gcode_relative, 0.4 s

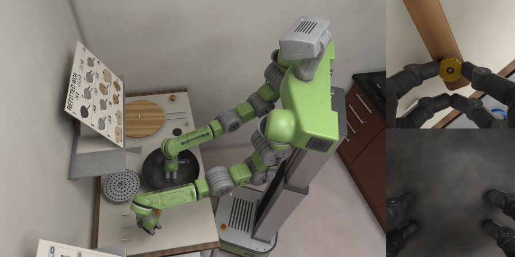R 491 150 30, 2 1 -100, -28 96 0, 71, tips 18 -43 146, 18 44 146, -18 43 147, -18 -43 147. L 479 472 103, -1 0 -100, -93 36 0, 18, tips 18 16 147, 18 -18 146, -18 -6 143, -18 6 143. Base. Camera 200 825 1327, 16 -61 -78, -96 -29 2

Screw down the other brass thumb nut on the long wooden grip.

T1 G91 G1 X0.0 Y0.0 Z0.0 A0.0 B0.0 C0.0 S75.3
T1 M100 (index) 0.0 -1.0 0.8
T2 G91 G1 X9.1 Y-10.7 Z-0.2 A0.1 B0.1 C-47.8 S2.9
